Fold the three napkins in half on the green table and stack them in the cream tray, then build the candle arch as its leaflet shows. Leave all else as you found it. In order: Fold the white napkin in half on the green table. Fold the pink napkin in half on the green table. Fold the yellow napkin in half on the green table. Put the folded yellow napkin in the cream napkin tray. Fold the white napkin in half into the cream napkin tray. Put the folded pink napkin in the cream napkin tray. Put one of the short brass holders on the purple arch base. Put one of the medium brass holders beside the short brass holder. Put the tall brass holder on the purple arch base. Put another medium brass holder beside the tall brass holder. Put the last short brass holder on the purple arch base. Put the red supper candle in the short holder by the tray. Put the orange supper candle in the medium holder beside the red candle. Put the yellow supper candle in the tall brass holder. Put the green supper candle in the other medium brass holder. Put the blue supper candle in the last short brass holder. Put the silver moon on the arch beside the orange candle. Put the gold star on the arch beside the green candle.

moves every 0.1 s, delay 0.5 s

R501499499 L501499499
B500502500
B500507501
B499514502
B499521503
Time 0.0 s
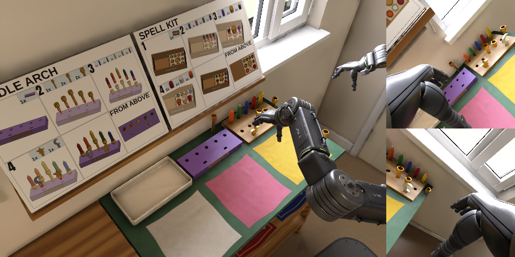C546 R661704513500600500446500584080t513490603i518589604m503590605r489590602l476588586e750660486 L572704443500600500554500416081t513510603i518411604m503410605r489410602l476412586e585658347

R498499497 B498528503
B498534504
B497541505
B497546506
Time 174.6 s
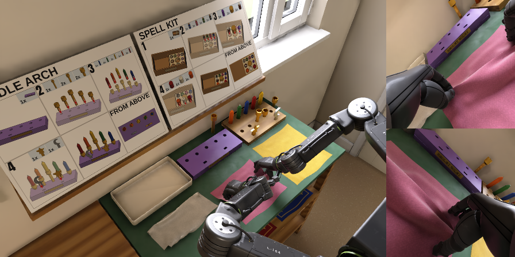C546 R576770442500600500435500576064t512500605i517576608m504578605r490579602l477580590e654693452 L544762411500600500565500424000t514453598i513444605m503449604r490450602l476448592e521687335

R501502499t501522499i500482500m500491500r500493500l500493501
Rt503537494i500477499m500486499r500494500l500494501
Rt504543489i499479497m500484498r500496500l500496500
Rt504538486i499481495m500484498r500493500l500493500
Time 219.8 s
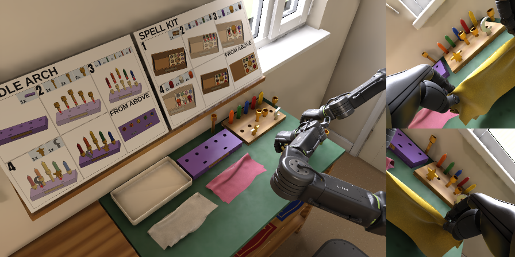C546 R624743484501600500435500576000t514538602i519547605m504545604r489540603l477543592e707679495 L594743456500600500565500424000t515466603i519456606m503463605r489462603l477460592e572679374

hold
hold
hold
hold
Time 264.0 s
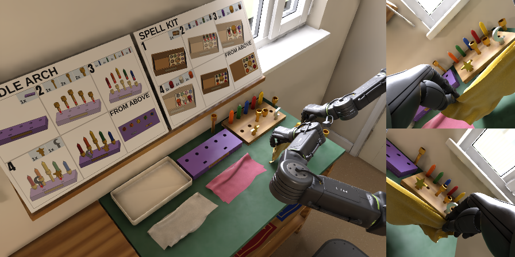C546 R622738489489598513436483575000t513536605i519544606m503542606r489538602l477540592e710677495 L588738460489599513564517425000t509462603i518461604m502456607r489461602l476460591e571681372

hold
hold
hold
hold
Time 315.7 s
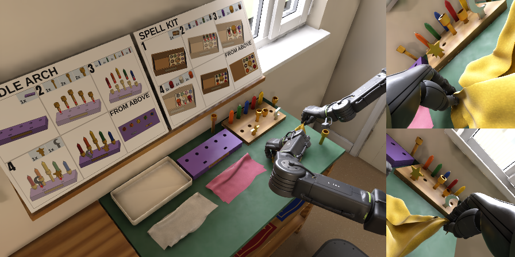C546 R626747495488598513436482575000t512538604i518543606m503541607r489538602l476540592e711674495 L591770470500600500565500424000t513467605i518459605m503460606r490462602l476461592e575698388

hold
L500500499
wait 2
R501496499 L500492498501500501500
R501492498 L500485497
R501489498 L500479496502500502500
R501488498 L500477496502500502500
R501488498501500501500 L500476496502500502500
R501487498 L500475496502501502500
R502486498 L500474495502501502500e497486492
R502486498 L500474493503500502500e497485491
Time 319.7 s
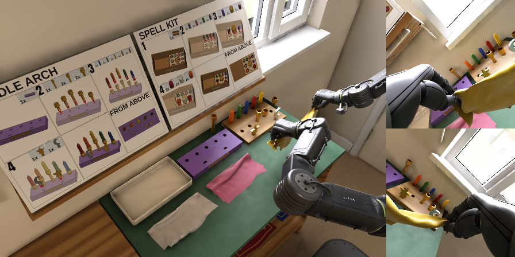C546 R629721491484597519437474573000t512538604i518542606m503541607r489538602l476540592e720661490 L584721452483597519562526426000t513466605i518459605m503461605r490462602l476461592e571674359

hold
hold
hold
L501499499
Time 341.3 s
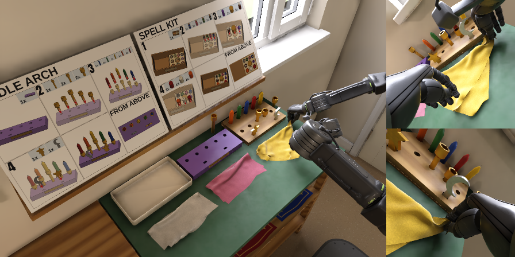C546 R621766517500600500435500576000t512538604i518543606m503541607r489538602l476540592e705690496 L615758472500600501579501439000t512451601i520460602m503463602r489458602l477456591e592676406

L498501495500503500500t497519505i502493501m499489503r500494500l499494501
L498501494500503500500t496521506i502489502m499489503r500492500l500495500
L498501493500503500500t496519506i501491502m500490503r500495500l500495500
L498501493500504500500t497518504i501490501m500490502r500494500l500494500
L497501493500504500500t500506500i499496500m500495500r500497500l500496500
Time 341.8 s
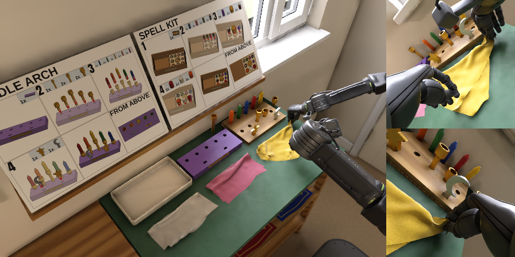C546 R621766517500600500435500576000t512538604i518543606m503541607r489538602l476540592e705690496 L615758471500600501579500439000t513452601i520461601m503462602r489457602l477455592e592676406

L497501493500504500500t501506500i499494501m500494500r500494500l500494500
L497501492500504500500t501502499i498499501m500498500r500498500l500498500
L497501492500505500500t501506499i498494501m500494500r500494500l500494500
L497501492500505500500t501503499i499498501m500498500r500498500l500498500
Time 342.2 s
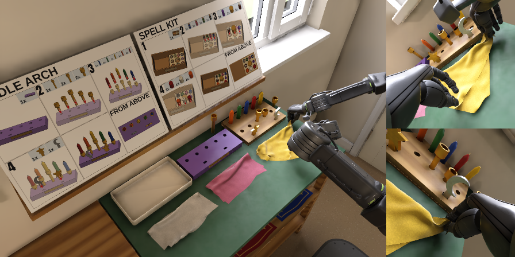C546 R621766517500600500435500576000t512538604i518543606m503541607r489538602l476540592e705690496 L614759470500600500577500436009t509471606i522450603m503450605r489449602l477448592e590676404

L497502492500505500500t501507500i499493501m501493501r500494500l500493500
L497502492500504500500t501503500i499498501m501498501r500498500l500497500
L497501492500504500500t501507499i499494500m500494500r500494500l500493500
L498501492500504500500t501502499i499498500m500498500r500498500l500498500
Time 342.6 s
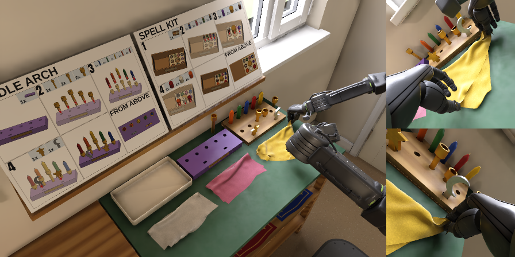C546 R621766517500600500435500576000t512538604i518543606m503541607r489538602l476540592e705690496 L613759468500600500574500432017t510475606i520446604m503446605r489445602l477444592e589676402

L498501493500504500500t501506499i499494500m500494500r500494500l500494500
L498501494500504500500t501502500i499498501m500498500r500498500l500498500
L498501494t501506500i500495500m500494500r500494500l500495500
L498501495500503500500m500496500
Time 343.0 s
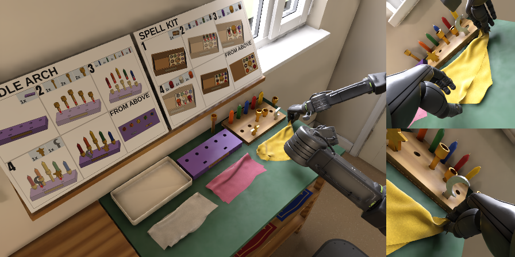C546 R621766517500600500435500576000t512538604i518543606m503541607r489538602l476540592e705690496 L612760465500600501570500428029t511481605i519440605m504440606r489440602l477438592e586676400

Li500497500
hold
hold
hold
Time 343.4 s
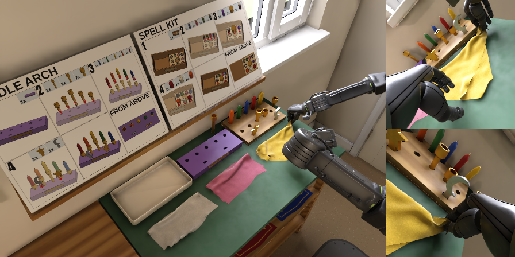C546 R621766517500600500435500576000t512538604i518543606m503541607r489538602l476540592e705690496 L611761463500600500566500425040t512487605i518434606m503434605r489434602l476432592e584676397

L501501499502499502500t500499500i500502500m500501500r500501500l501501500
L501503500504499504500t500498500i500503500m500502500r500502500e503502506
L501506501506500505500t500493500l500502500
L501507502507500506500t500498500i500502500m500502500r500502500l500501500
L502509502508500507500t500494499i500504499m500502499r500502500l500502500
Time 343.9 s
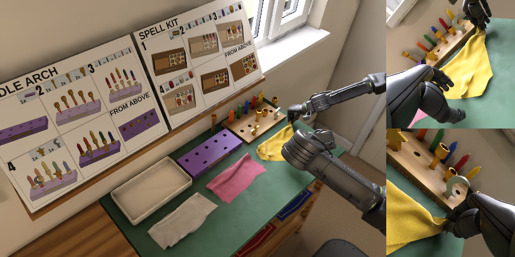C546 R621766517500600500435500576000t512538604i518543606m503541607r489538602l476540592e705690496 L611761463500600500565500424046t513490605i518431605m503431605r489431602l476430592e584676396

L501509502508500507500t501488498i500508499m500505499r500503500l500502500
L501509502508500507500t500498500i500501500m500501500
L501509503508500507500t500495499i500503500m500502500r500502500l500502500
L501510504507500506500t499506501i500498501m500500501e505512510
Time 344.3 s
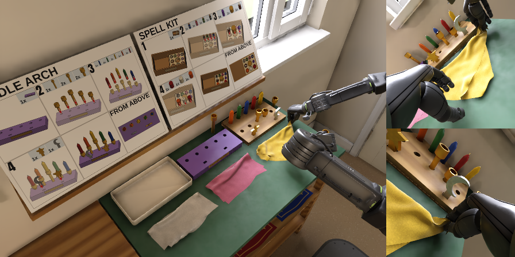C546 R621766517500600500435500576000t512538604i518543606m503541607r489538602l476540592e705690496 L611762463496600505565506424040t513486605i518434605m503433605r489433602l477431592e584677398

L500511504505500504500
L498508505i500498500
L496504506e497511499
L494501507e496511497
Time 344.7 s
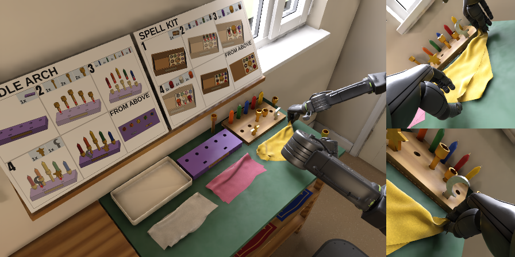C546 R621766517500600500435500576000t512538604i518543606m503541607r489538602l476540592e705690496 L611765464488598514564518425030t513480604i518439605m503436605r489435602l477433592e585681400

L494499507e495511496
L495500506
L495499506
L495499506
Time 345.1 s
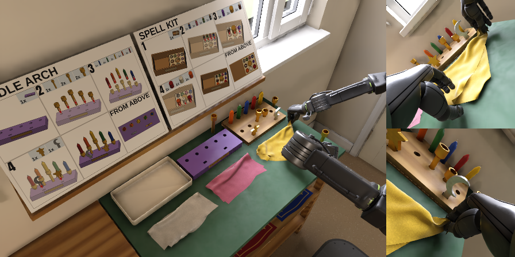C546 R621766517500600500435500576000t512538604i518543606m503541607r489538602l476540592e705690496 L610769467484597519563525427035t512484605i518437605m503436606r489436602l477434592e587685403

L495499506
L495499507
L495500506
L497500504
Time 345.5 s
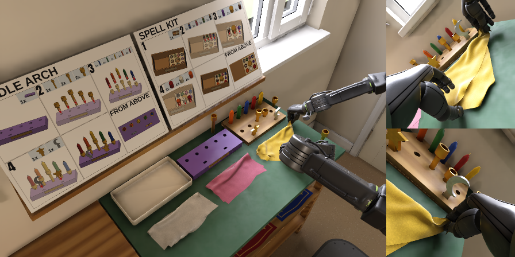C546 R621766517500600500435500576000t512538604i518543606m503541607r489538602l476540592e705690496 L608769469484597519563525427035t512484605i518437605m503436606r489436602l477434592e585688402

hold
L500499500
hold
hold
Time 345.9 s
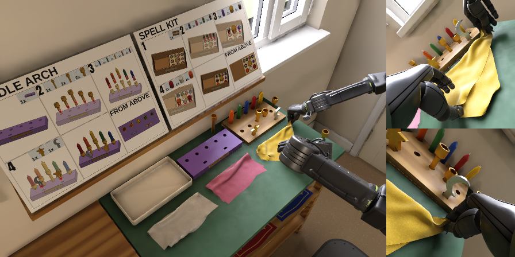C546 R621766517500600500435500576000t512538604i518543606m503541607r489538602l476540592e705690496 L607769472484597519563525427035t512484605i518437605m503436606r489436602l477434592e585688402

L498500500497500498500
L497501500495500495500m500501500r500501500l500501500
L496501501492500493500
L496501501492500492500
L497500501494500494500t500499500
hold
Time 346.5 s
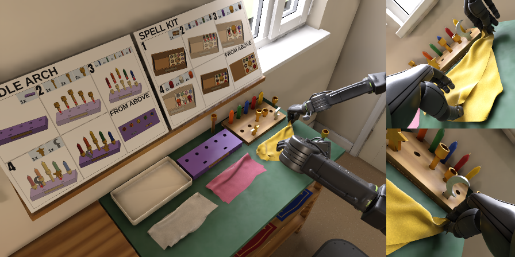C546 R621766517500600500435500576000t512538604i518543606m503541607r489538602l476540592e705690496 L606769473484597519563525427035t512484605i518437605m503436606r489436602l477434592e585688402

hold
Lt500497500i500502500m500503500r500503500l500501500
L501500499t500495500i500505500m500506500r500505500l500503500
Lt500495500r500505500
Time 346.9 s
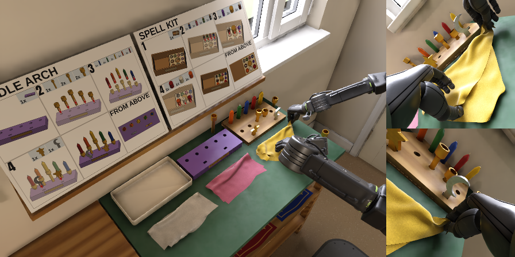C546 R621766517500600500435500576000t512538604i518543606m503541607r489538602l476540592e705690496 L605769473490599511565515425035t512485605i518437605m503437606r489437602l477435592e585687401

Lt500495500i500505500m500506500r500505500l500504500
L500500499t500495500i500505500m500506500r500505500l500504500
Lt500496500i500505500m500506500r500505500l500504500
Lt500496500i500505500m500506500r500505500l500505500
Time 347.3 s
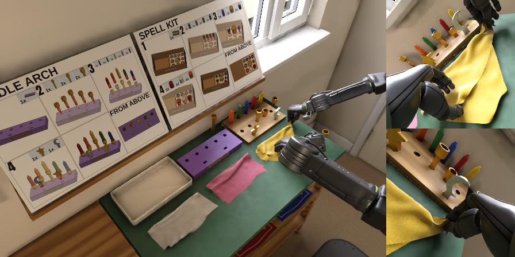C546 R621766517500600500435500576000t512538604i518543606m503541607r489538602l476540592e705690496 L605769473493599509565511425033t512483605i518438605m503438606r489438602l477436592e584687401

Lt500495500i500505500m500506500r500505500l500505500
Lt500495500i500505500m500506499r500505500l500506500
Lt500495500i500505500m500506499r500505500l500506500
Lt500495500i500505500m500506500r500505500l500506500
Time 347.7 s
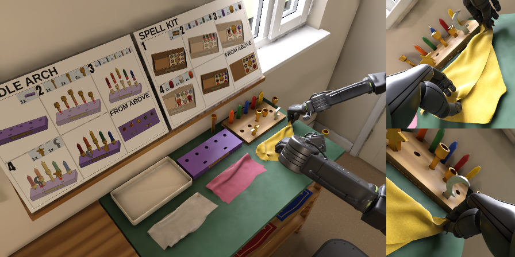C546 R621766517500600500435500576000t512538604i518543606m503541607r489538602l476540592e705690496 L605770473493599509565511425018t513476605i518445605m503447606r489445602l477441592e584687401

Lt500495500i500505500m500505500r500505500l500506500
Lt500495500i500506500m500505500r500506500l500506499
Lt500494500i500506499r500506500l501507499
Lt500493499i500507498r500505500l501506500
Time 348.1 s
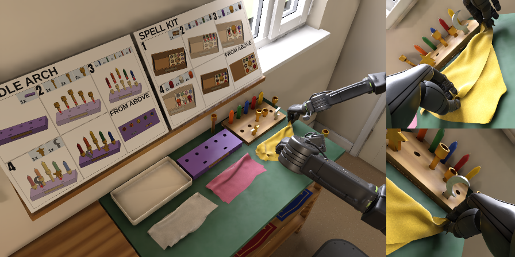C546 R621766517500600500435500576000t512538604i518543606m503541607r489538602l476540592e705690496 L605770473493599509565511425007t513472605i518450605m503453606r489451602l477446592e584687401

Lt500487497i499507498m500504498
Lt502473487i498516493m501509495
Lt505460475i496524488m502512493
Lt507454470i497528485m502513492
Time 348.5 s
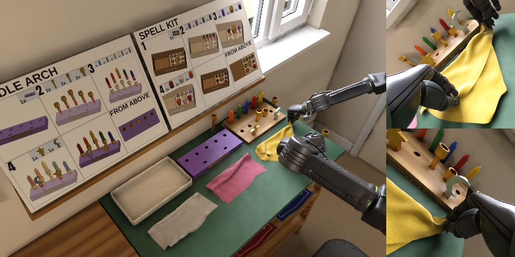C546 R621766517500600500435500576000t512538604i518543606m503541607r489538602l476540592e705690496 L605770473493599509565511425000t513468605i518455606m503459606r489457602l476454592e584687401

Li498526485
Lt507460473
Lt508466475i496523486
Lt508475480i497520488m501506496
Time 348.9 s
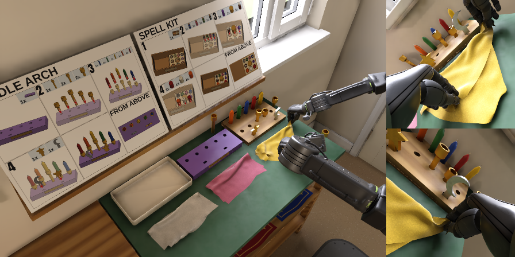C546 R621766517500600500435500576000t512538604i518543606m503541607r489538602l476540592e705690496 L605770473493599509565511425000t513465606i517455606m503461606r489462603l477460592e584687401

hold
Lt508476481
hold
hold
